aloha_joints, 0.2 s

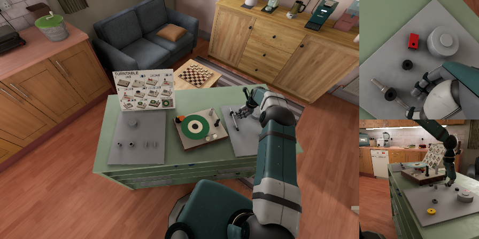R joints -12 79 49 53 67, 682 174 59, -35 49 -80, 47 -65 -60, 20, tips 15 29 124, 24 64 125, 7 64 125. Torso joints 806. Base. Head 32 58. Camera -1 210 903, 45 28 -85, 53 -85 0
[-0.215, 1.373, 0.849, 0.922, 1.162, 0.21, 0.015, 0.029, 0.124, 0.024, 0.064, 0.125, 0.007, 0.064, 0.125, 0.806, 0.000, 0.000, 0.000, 0.558, 1.012]

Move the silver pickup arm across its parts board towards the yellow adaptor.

[-0.217, 1.370, 0.857, 0.916, 1.162, 0.21, 0.015, 0.029, 0.124, 0.024, 0.065, 0.125, 0.007, 0.064, 0.125, 0.806, 0.000, 0.000, 0.000, 0.561, 1.012]
